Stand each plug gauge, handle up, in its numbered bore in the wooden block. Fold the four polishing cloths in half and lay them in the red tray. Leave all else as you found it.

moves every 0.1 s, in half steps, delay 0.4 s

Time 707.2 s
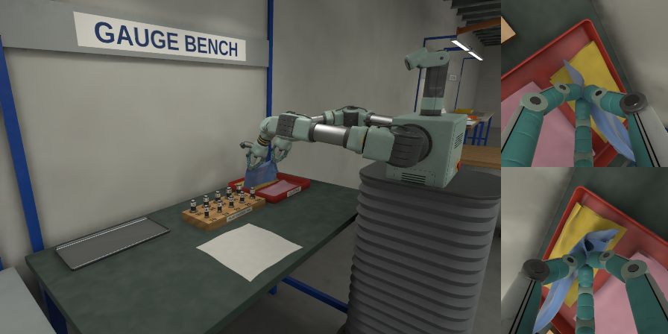C515 R534597639463587534565550442004t500492646i508507647m491507647e626536613 L501597602463586534436450558003t500508646i509493647m492493647e536536513

R533512474 L531510470
R532514472501500502500 L532512472
R532514472 L530514473501500502500
R532514472502500503500 L530514473
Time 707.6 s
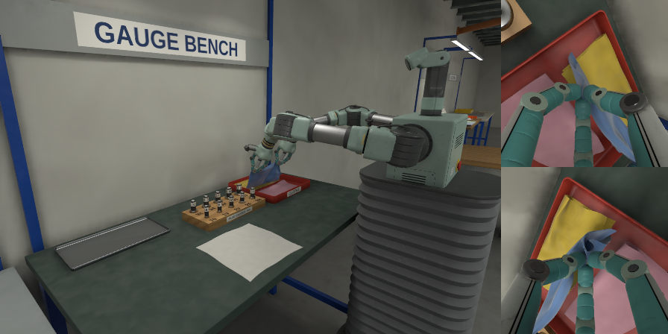C515 R539599634463586534564550442004t500492646i508507647m491507647e631536617 L506599598463586534436449558003t500508646i509493647m492493647e533535508

R530514473e513500508 L530516473502500503500
R530516473 L530516473
R528518474501500502500 L530516473502500503500
R527518475502500503500 L528518474
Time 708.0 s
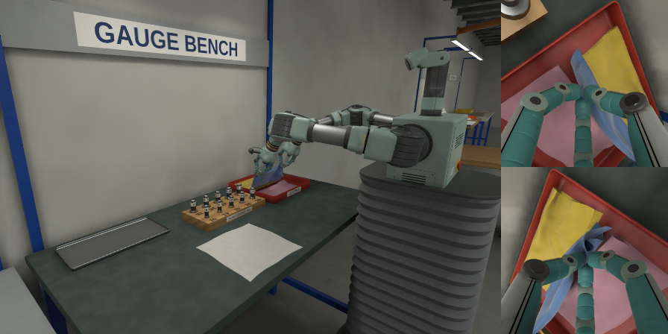C515 R543602630462586534564551443004t500492646i508507647m491507647e635535619 L510601593462586534436449557003t500508646i509493647m492493647e531534504

R526518478 L527518475502500503500
R525518479502500503500 L523518477504500502500
R525518479504500502500 L523518480504500502500
R522518478504500502500 L523518480504500502500
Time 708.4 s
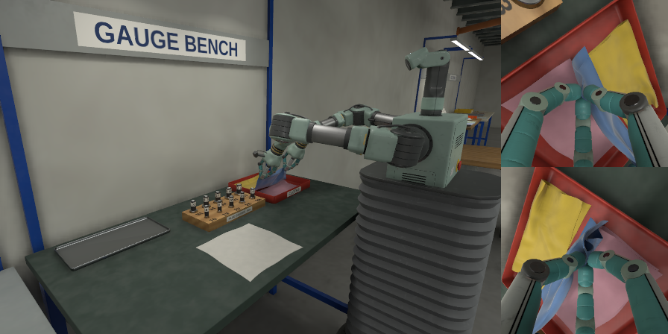C515 R548604626461585535563552443004t500492646i508507647m491507647e637535621 L515604589461585535437447557003t500508646i509493647m492493647e530535501

R522518478505500504500 L523518480502500503500
R521518481 L521518481502500503500
R521518481503500505500 L521518481502500503500e499506498
R521518484 L520518482503500505500e498512497
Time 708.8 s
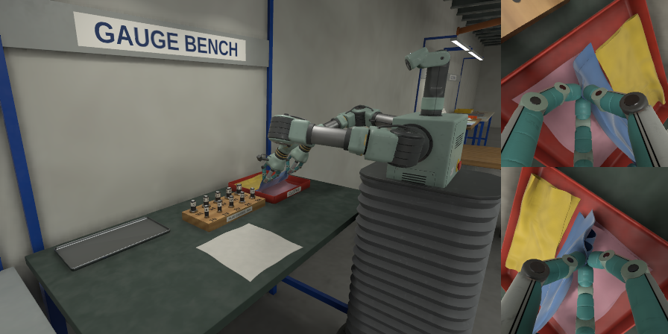C515 R552608623460584536562554444004t500492646i508507647m491507647e639536622 L518608586460584537438445556003t500508646i509493647m492493647e528536498

R518516483502500503500 L518516483e498512497
R516514485502500503500 L515514486502500503500e498512497
R515512486504500502500 L513514487502500503500
R514512488504500502500 L514514488502500503500
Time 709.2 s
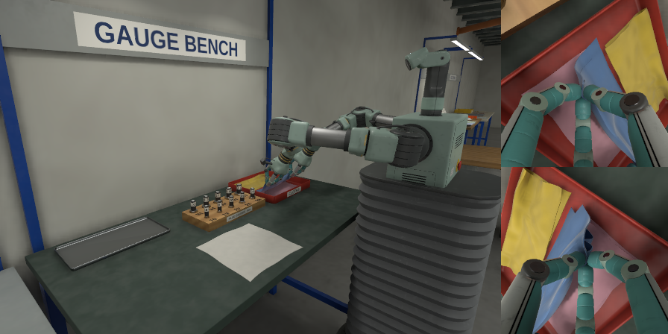C515 R554611620458583538562556445004t500492646i508507647m491507647e641538623 L521610584459583538438444555004t500508646i509493647m492493647e528538497

R514512488502500503500 L514514488504500502500
R512514490502500503500 L514512488504500502500
R512512490502500503500 L514512488504500502500
R512512490504500502500 L512510490502500503500
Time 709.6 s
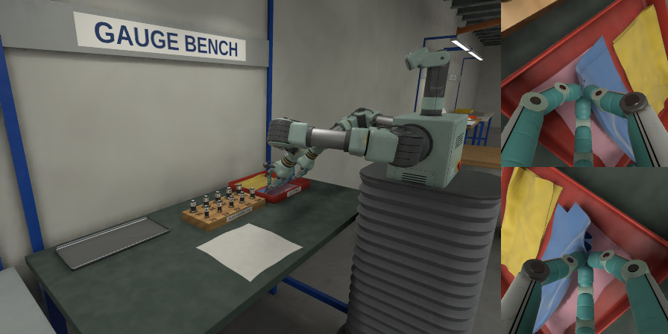C515 R557614618457581539560558446004t500492646i508507647m491507647e642540624 L524614581457581539440442554004t500508646i509493647m492493647e527539496

R511510491504500502500 L511508491502500503500
R509506492 L507506493
R506502494501500502500
hold
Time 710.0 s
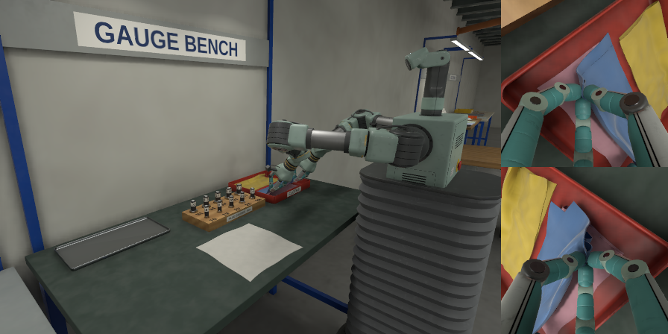C515 R559616616455580540559560446004t500492646i508507647m491507647e642541624 L526616579456580541440440553004t500508646i509493647m492493647e527541496

hold
hold
hold
R502498499499500498500
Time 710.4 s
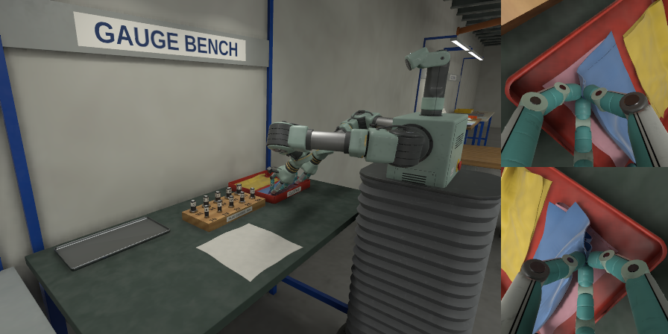C515 R560618615455579541559562447004t500492646i508507647m491507647e642542624 L527618579455579542441438553004t500508646i509493647m492493647e527542496

R502498499496500498500 L503498498498500497500
R500500500493500493500 L503500498494500494500
R500502500490500488500 L503502498491500489500
R500504500487500484500 L502504499487500487500
R500506500485500484500 L504504499486500485500
R502506499485500484500 L504504499486500485500
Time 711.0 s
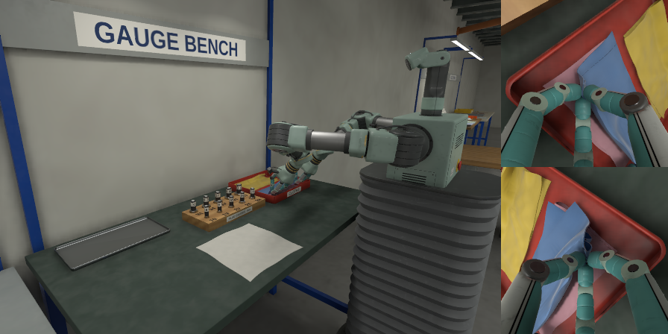C515 R560618615455579541559561447004t500492646i508507647m491507647e642542624 L527618578455579542441438553004t500508646i509493647m492493647e527542496

R502506499485500484500 L504504499487500484500
R502506499485500484500 L503504498487500484500
R502506499485500484500e485500491 L503506498487500484500
R502506499485500484500 L503506498487500484500
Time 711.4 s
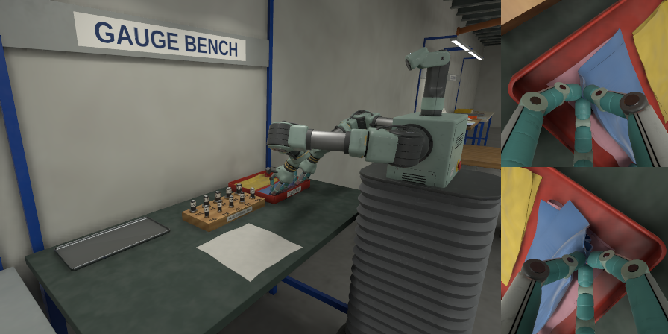C515 R560619615461585536563553443004t500492646i508507647m491507647e641542624 L527619578460584536437446556004t500508646i509493647m492493647e527541497

R502504499486500485500 L503504498488500486500
R500504500490500488500 L503502498491500489500
R502502499492500491500 L503502498493500493500
R502500499
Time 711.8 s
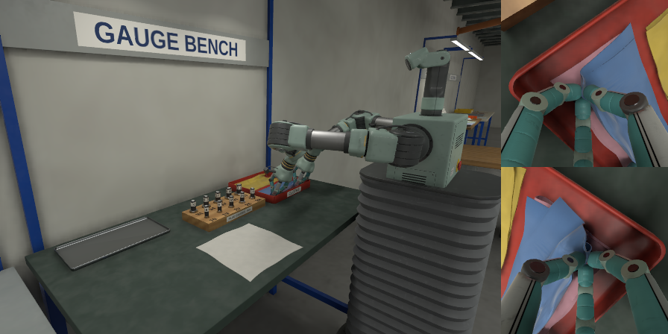C515 R560621615469591528567542439004t500492646i508507647m491507647e640542623 L528620578467590530433456560004t500508646i509493647m492493647e528541498

hold
hold
hold
Lt500508499
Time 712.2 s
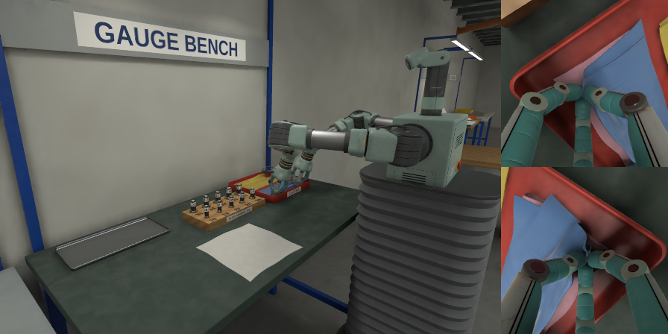C515 R560622615476595522570533437004t500492646i509507647m491507647e638542622 L528622578474593524431464562004t500507646i509493647m492493647e528541499

hold
Lt500509499
Lt500512501
Lt500514501
Lt500515502
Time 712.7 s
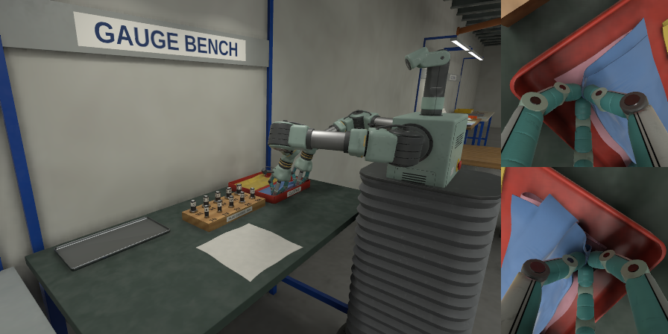C515 R560622615477595521570531436004t500493646i509507647m491507647e638542622 L528622578474594524430465563004t500509646i509494647m492494647e528542499

Lt500516501
Lt500516500
Lt500512500
hold
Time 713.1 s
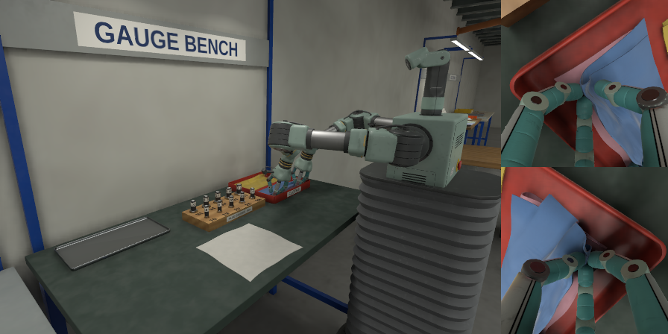C515 R560622615477595521570531436004t500493646i509507647m491507647e638542622 L528622578474594523430465563013t500524646i509495647m491495646e528542499

hold
hold
Rt500492500
Rt500492499
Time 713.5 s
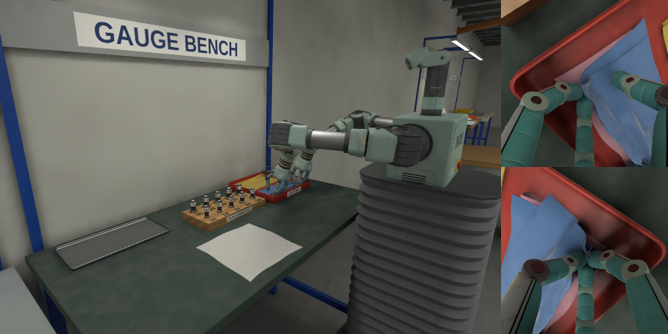C515 R560622615477595521570531436004t500493646i509507647m491507647e638542622 L528622578474594524430465563025t500541647i509495647m491495646e528542499

Rt500492499
Rt500489500
Rt500487501
Rt500486501
Rt500485501
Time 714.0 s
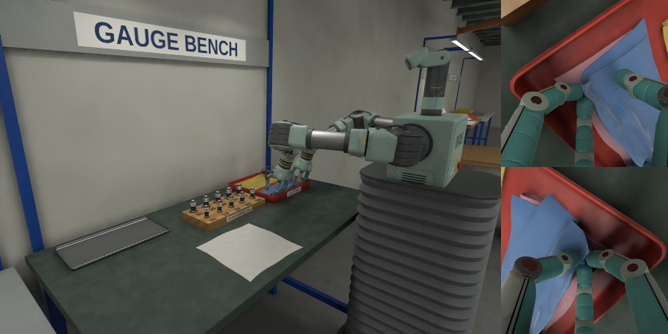C515 R560622615477595521570531436007t500486646i509505647m491505647e638542622 L528622578474594524430465563027t500545647i509495647m491495646e528542499

Rt500484501
Rt500486500
hold
hold
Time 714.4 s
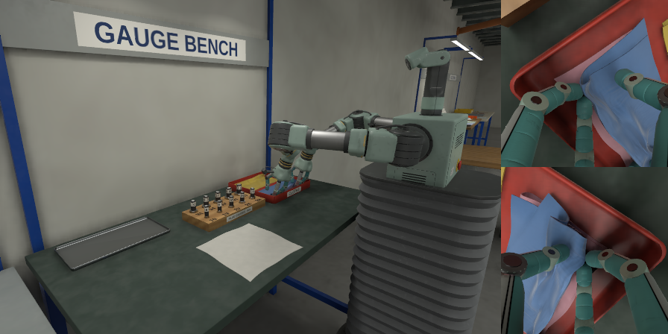C515 R560622615477595521570531436015t500473646i509505647m491505647e638542622 L528622578474594524430465563027t500545647i509495647m491495646e528542499

hold
hold
R502492499499500498500 L503494498
R502484499498500497500 L503490498499500498500
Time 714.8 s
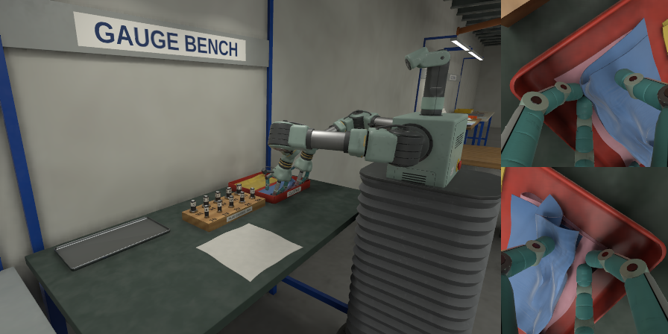C515 R560622615477595521570531436027t500455647i509505647m491505647e638542622 L528622578474594524430465563027t500545647i509495647m491495646e528542499

R500476500497500495500 L503482498
R498470501494500494500 L503474498
R496468505493500493500 L503470498499500498500
R496468508492500491500 L503468498
R497474509491500489500 L502466496498500497500
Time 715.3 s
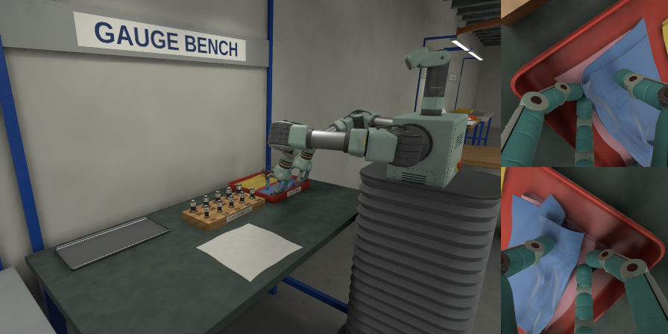C515 R560621615478595520571530436028t500455646i509505647m491505647e638542622 L528621578475594523430466563027t500545647i509495647m491495646e528541499

R497480509490500488500 L504466495
R495486511488500486500 L501466494496500498500
R495488511488500486500 L503468493496500498500
R494490513488500486500 L499468491496500498500
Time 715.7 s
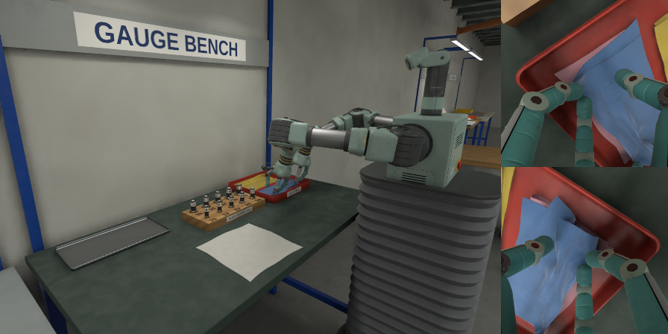C515 R560617616482597516572524435028t500455646i509505647m491505647e637539621 L528617577475594523430467563027t500545647i509495647m491495646e528539499

R494492513487500487500 L500468488497500495500
R494492513487500487500 L497468488497500495500e501478494
R495492515487500487500 L496468486496500493500
R494492513488500486500 L496470486494500494500
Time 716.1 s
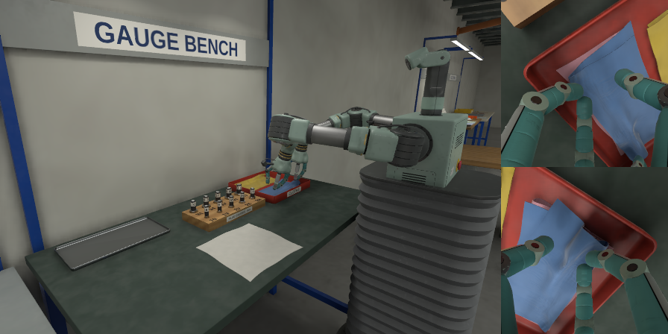C515 R559615618488599511573516434028t500455646i509505647m491505647e634538619 L528613577477595521429468563027t500545647i509495647m491495646e528535498

R495492515488500486500 L496472486
R497492509490500488500 L498478489495500496500
R497492507 L499484491
R499494503495500496500
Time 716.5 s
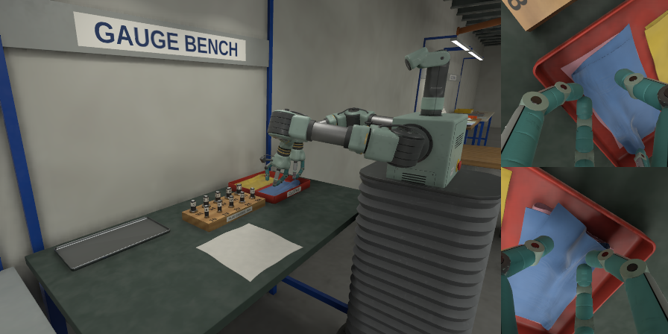C515 R558614620497600503574504433028t500455646i509505647m491505647e630539616 L528608575480596519428472564027t500545647i509495647m491495646e528532497

hold
L502496499
hold
hold
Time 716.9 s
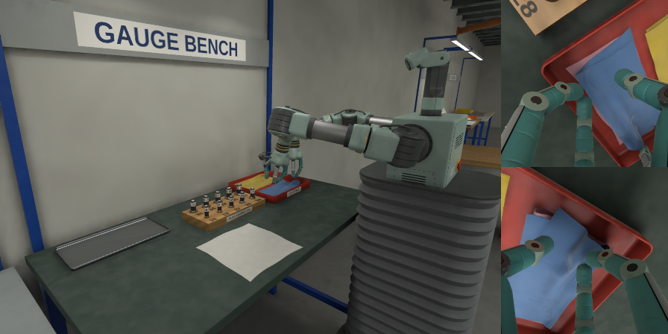C515 R557613622503600497574496433027t500455646i509505647m491505647e624540612 L527605573482597517428475565027t500545647i509495647m491495646e528529496

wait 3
R506496498
hold
hold
R504498499
hold
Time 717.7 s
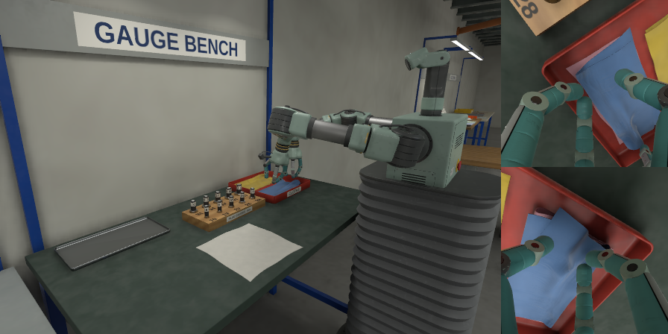C515 R557613622504600496574495433027t500455646i509505647m491505647e623540611 L527604573482597516428476565027t500545647i509495647m491495646e528529496

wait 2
R503498498503500501500
R501500497505500504500
R499502498509500511500
R496506498513500516500
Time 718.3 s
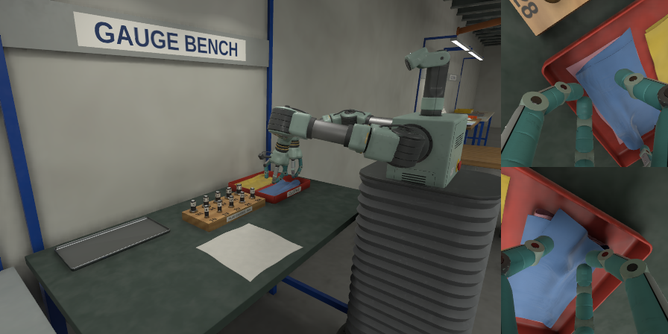C515 R557613622504600496574495433027t500455646i509505647m491505647e623540611 L527604573482597516428476565027t500545647i509495647m491495646e528529496

R492508498517500518500
R489510498518500520500
R487510499519500521500
R489510498520500523500
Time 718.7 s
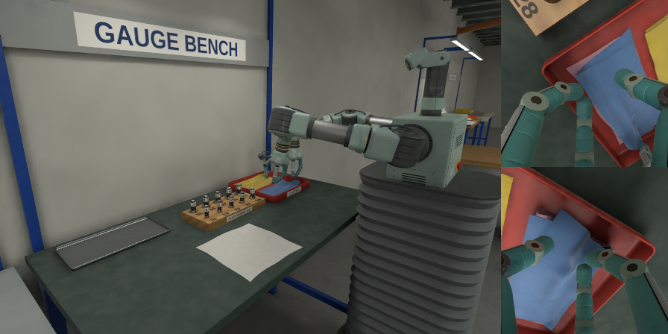C515 R556614623501600499574499433027t500455646i509505647m491505647e624540612 L527604573482597517428476565027t500545647i509495647m491495646e528529496

R489510498520500523500
R489510498520500523500
R487512499520500523500
R487512499519500521500
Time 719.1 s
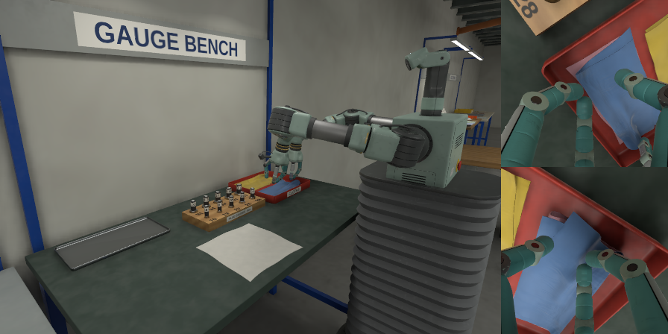C515 R554616623490599509573513433027t500455646i509505647m491505647e628540615 L527604573482597517428476565027t500545647i509495647m491495646e528529496

R489510498518500520500
R493508497514500515500
R496508498509500511500
R499508498
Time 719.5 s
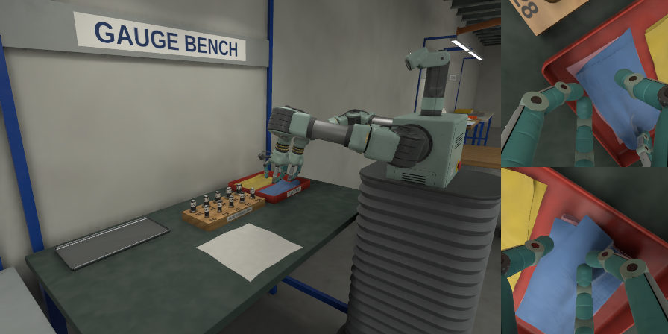C515 R551618623478595520571530436027t500455646i509505647m491505647e632541618 L527604573482597516428476565027t500545647i509495647m491495646e528529496

R500510500
R502512499
R502512499
R502512499
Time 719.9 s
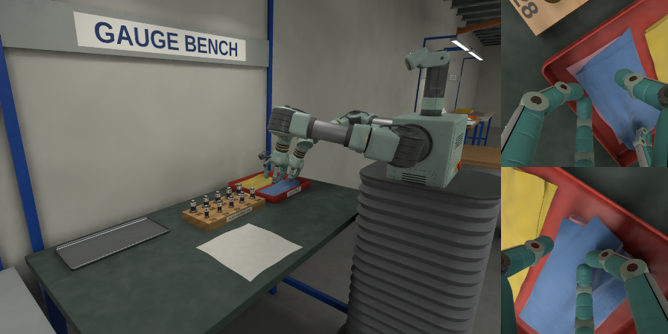C515 R550619623471592527568540438027t500455646i509505647m491505647e633542619 L527604573482597516428476565027t500545647i509495647m491495646e528529496

R502510499
R499508498
R494506499
R491502501
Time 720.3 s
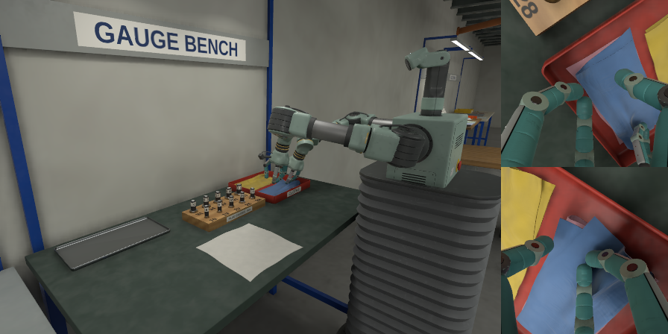C515 R549622623470591527568541439027t500455646i509505647m491505647e633544619 L527604573482597516428476565027t500545647i509495647m491495646e528529496

R489500502
R488498503
R487498502
R488496500
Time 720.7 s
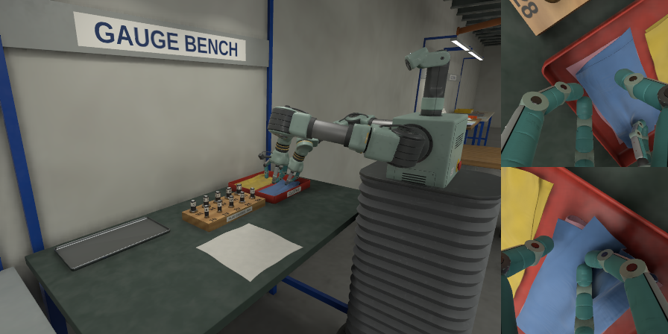C515 R548623623470591528568541439027t500455646i508505646m491505647e632545618 L527604573482597516428475565027t500545647i509495647m491495646e528529496

hold
hold
hold
hold
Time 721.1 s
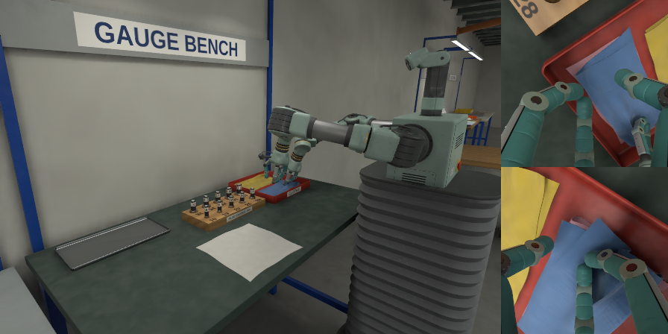C515 R546623624470591528568541439027t500455646i508504646m491505647e630546617 L527604573482597516428476565027t500545647i509495647m491495646e528529496

hold
R502498499
hold
R500496500
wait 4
R503498498
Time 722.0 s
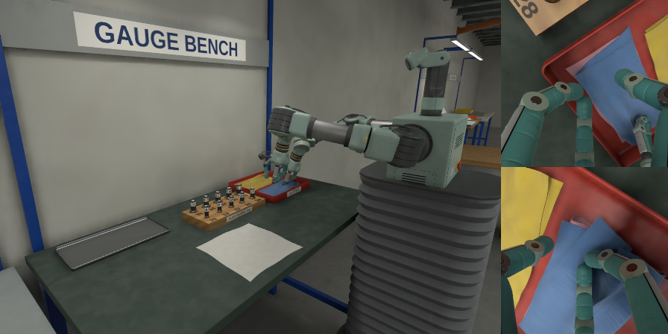C515 R545623624470591528568541439027t500455646i508505646m491505647e630546616 L527604573482597516428476565027t500545647i509495647m491495646e528529496

R503494498
R503488498
R503478498
R503470498
R505466497
R508466497
R511464495
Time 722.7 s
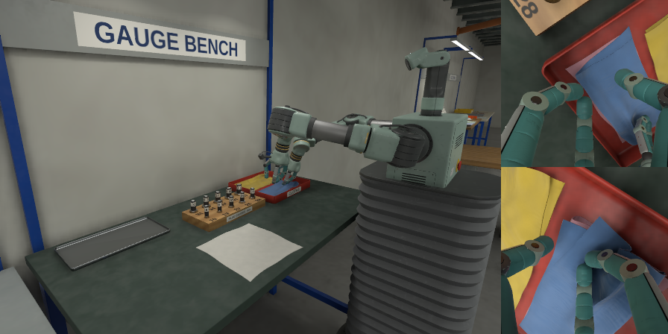C515 R545623624470591528568541439027t500455646i508505646m491505647e630546616 L527604573482597516428476565027t500545647i509495647m491495646e528529496

R516462492498500497500
R521460488494500494500
R531460485492500491500e509466503
R534458482492498491500
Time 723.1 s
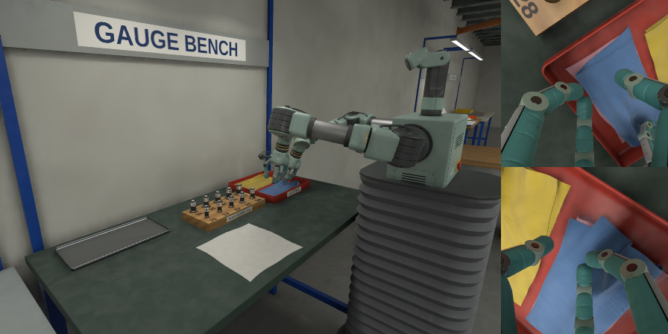C515 R545619624470591528568541439027t500455646i508505646m491505647e630543617 L527604573482597516428476565027t500545647i509495647m491495646e528529496

R538458482492500491500
R538458482492500491500
R538460482492500491500
R532464484493500493500
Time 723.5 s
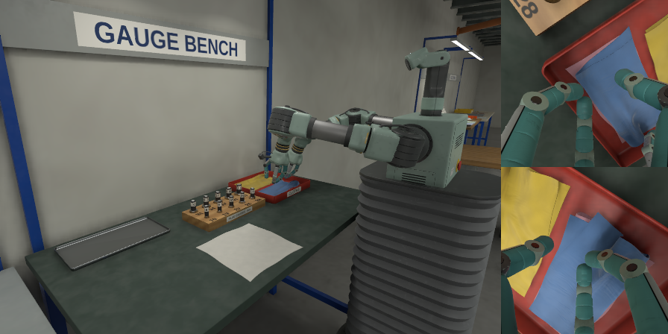C515 R548614623472592526568539438027t500455646i508505646m491505647e632538618 L527604573482597516428476565027t500545647i509495647m491495646e528529496

R526472488494500494500
R518480491497500495500
hold
hold
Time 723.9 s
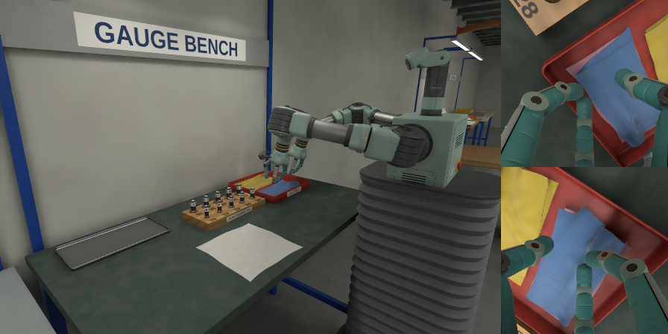C515 R553607620476595522570532437027t500455646i508505646m491505647e635532619 L527604573482597516428476565027t500545647i509495647m491495646e528529496

hold
hold
Rt500488500
Rt500484500
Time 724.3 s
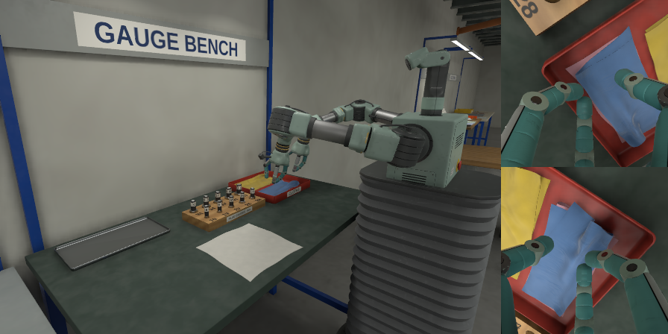C515 R557603618479596519571528436027t500455646i508505646m491505647e637529620 L527604573482597516428476565027t500545647i509495647m491495646e528529496

Rt500486500
hold
hold
hold
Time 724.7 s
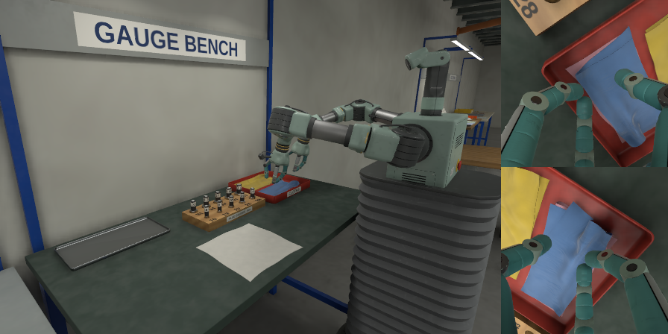C515 R557603618480596519571528436031t500449647i508505646m491505647e637529620 L527604573482597516428476565027t500545647i509495647m491495646e528529496

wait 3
R503500498499498498500
R503504498498496497500
R505512497496492493500
R506518494495488492500
R507524493492484491500
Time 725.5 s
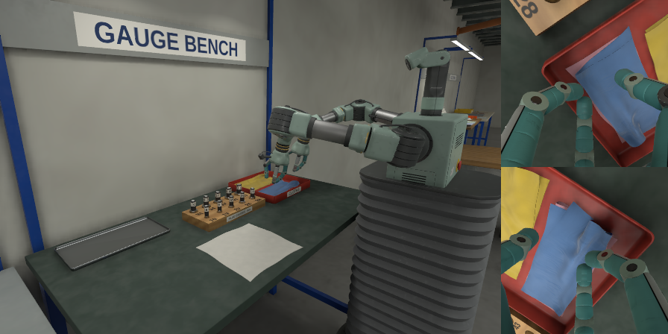C515 R557603618480596519571528436038t500439647i508505646m491505647e637529620 L527604573482597516428476565027t500545647i509495647m491495646e528529496

R507526493491484489500
R509528492491482489500
R509526492491484487500
R509528492491484487500
